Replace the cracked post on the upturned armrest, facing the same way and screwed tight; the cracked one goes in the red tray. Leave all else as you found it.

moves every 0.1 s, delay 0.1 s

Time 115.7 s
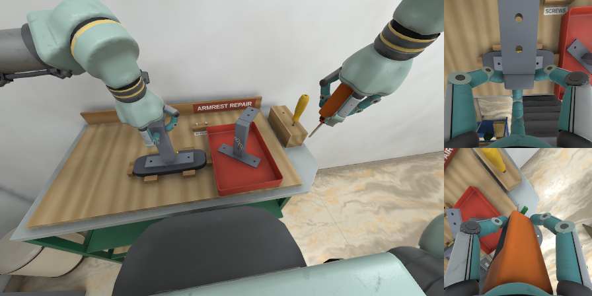C549 R566555325503596528549523416042t500472645i528516646m477512646e625523286 L456574324498597523580488559029t500533634i525485632m496497631e390522289 E492548

Lt500507509i507496509m489494501
Lt500506508i508496510m480489501
Lt500503503i505498505m477487507
Lt500500499i500500499m482490507
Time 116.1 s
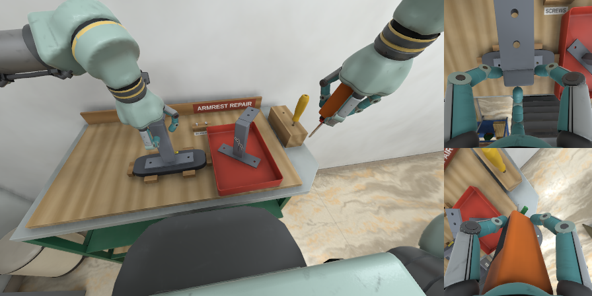C549 R566555325503596528549523416042t500472645i528516646m477512646e625523286 L456575324498597522580488559050t500540644i533481641m482490632e390522289 E492548

Lt500497495
hold
Lt500498496
Lt500499498
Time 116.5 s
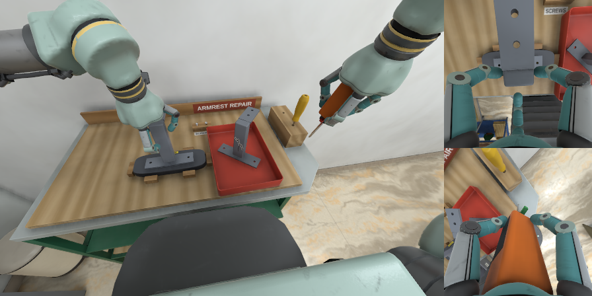C549 R566555325503596528549523416042t500472645i528516646m477512646e625523286 L456574324498597522580488559057t500537639i531481638m469482639e390522289 E492548

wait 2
Lt500496496i496503494m503502494
Lt500495495
Lm503502495
Li496502498m504502498
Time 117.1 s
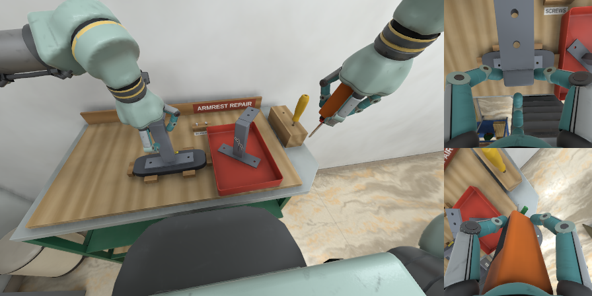C549 R566555325503596528549523416042t500472645i528516646m477512646e625523286 L456574324498597523580488559050t500533635i528484634m471483634e390522289 E492548

Li496502500m504502499
Lt500499500m504502500
Lt500503503i501500500m504503500
Lm504503500
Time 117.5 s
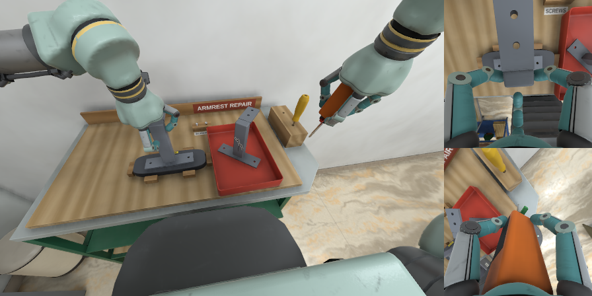C549 R566555325503596528549523416042t500472645i528516646m477512646e625523286 L456575324498597522580488559044t500533633i525485633m475486633e390522289 E492548

Lm504503500
Lm505502500
Lm505502500
Lm505502500
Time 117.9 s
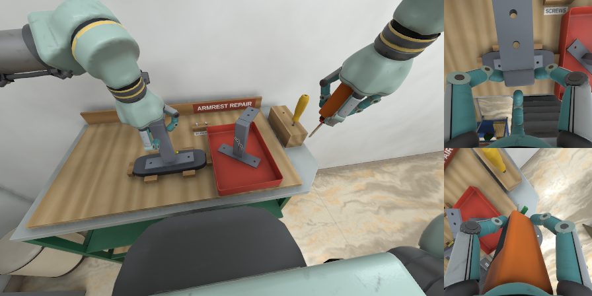C549 R566555325503596528549523416042t500472645i528516646m477512646e625523286 L456574324498597523580488559043t500535636i527485633m480489633e390522289 E492548

Lm504503500
Lm504503500
Lm504503500
Lm505503500
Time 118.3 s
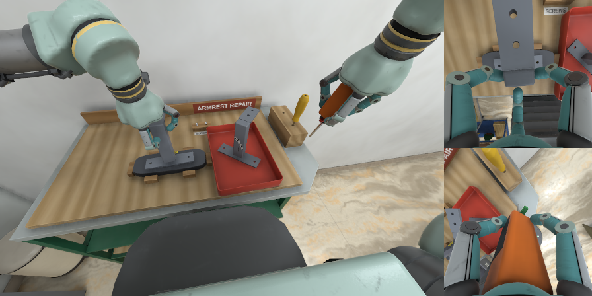C549 R566555325503596528549523416042t500472645i528516646m477512646e625523286 L456574324498597523580488559040t500535636i527485633m485491633e390522289 E492548

Lm505502500
Lm505502500
Lm505503500
Lm505503500
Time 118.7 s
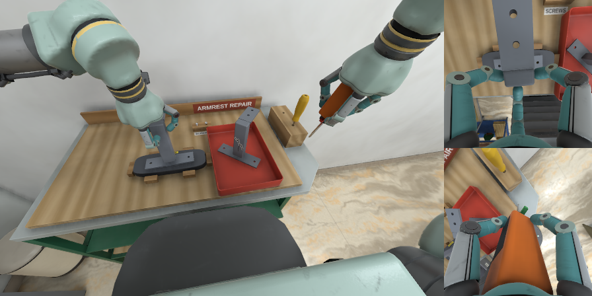C549 R566555325503596528549523416042t500472645i528516646m477512646e625523286 L456574324498597523580488559036t500535636i527485633m490494633e390522289 E492548

Lm505503500
Lt500495496i497502499m502501498
Lt500491494i492504497m505503495
Lt500494497i496502500m501501500
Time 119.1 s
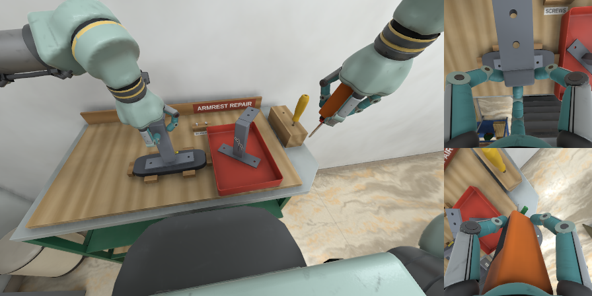C549 R566555325503596528549523416042t500472645i528516646m477512646e625523286 L456574324498597523580488559031t500534636i527485633m495497633e390522289 E492548

Lt500499500i498501500m501501500
Lt500496499i495505497m504502498
Lt500493497i491508494m508505493
Lt500492497i490508494m508505493
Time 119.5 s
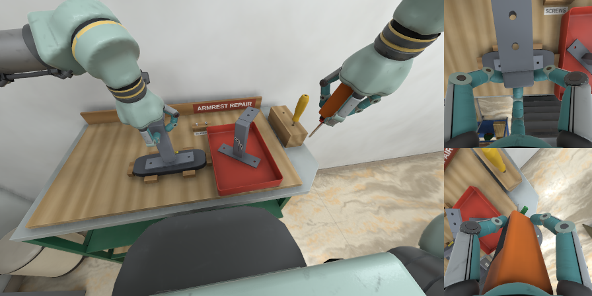C549 R566555325503596528549523416042t500472645i528516646m477512646e625523286 L456574324498597523580488559026t500531634i524485632m497498631e390522289 E492548

Lt500494497i492507495m506503495
Lt500495498i493505496m504502497
hold
hold
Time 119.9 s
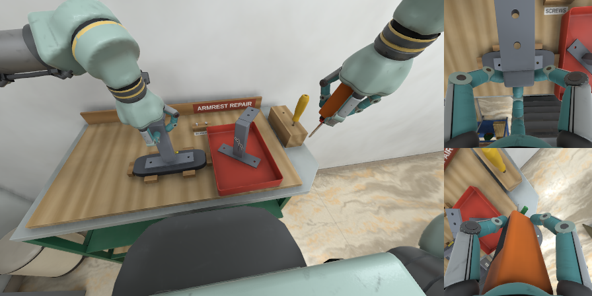C549 R566555325503596528549523416042t500472645i528516646m477512646e625523286 L456574324498597522580488559025t500531634i525485632m498499630e390522289 E492548

L499498499500501501500i493506496
L500498500
L499498501500502501500
L499498501500503500500
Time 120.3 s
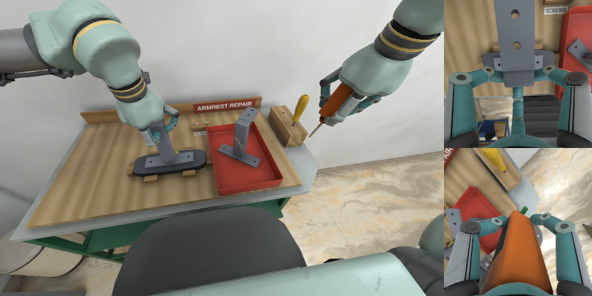C549 R566555325503596528549523416042t500472645i528516646m477512646e625523286 L456574324497597522580489559025t500531634i525485632m498499630e391522290 E492548

L498498502
hold
hold
hold
